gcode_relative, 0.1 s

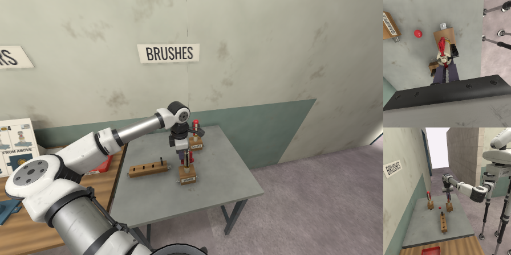R 651 -65 185, 0 1 -100, -100 1 0, 8. Base. Camera 255 -20 630, 79 -19 -59, -23 -97 0

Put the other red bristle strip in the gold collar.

G91 G1 X0.0 Y0.0 Z0.0 A0.0 B0.0 C0.0 S23.8
